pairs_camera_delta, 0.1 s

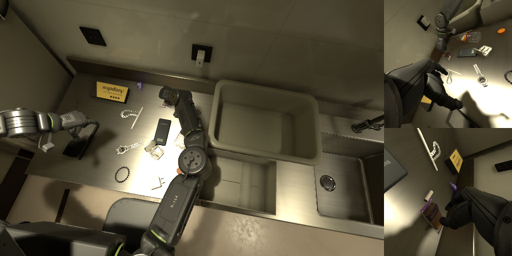R -117 -154 929, 12 -7 99, -94 -32 9, 10, tips 12 23 104, 13 56 105, 5 36 62, -9 34 55, -18 33 50. L -394 8 694, -4 38 92, -76 59 -28, 48, tips 13 2 104, 13 -80 105, 5 -37 62, -9 -34 55, -18 -33 50. Base. Camera 1666, 5 -38 -92

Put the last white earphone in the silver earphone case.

R: position x=+0 y=+0 z=+1 rotation rx=+0.2 ry=+0.2 rz=+0.0 grip=+1 thumb thumb_x=+0 thumb_y=+0 thumb_z=+0 index index_x=+0 index_y=+0 index_z=+0 middle middle_x=+0 middle_y=+0 middle_z=+0 ring ring_x=+0 ring_y=+0 ring_z=+0 little little_x=+0 little_y=+0 little_z=+0 | L: position x=+0 y=+0 z=+0 rotation rx=-0.1 ry=+0.0 rz=+0.0 thumb thumb_x=+0 thumb_y=+0 thumb_z=+0 middle middle_x=+0 middle_y=+0 middle_z=+0 ring ring_x=+0 ring_y=+0 ring_z=+0 little little_x=+0 little_y=+0 little_z=+0 | base forward=+0 left=+0 turn_left=+0.0
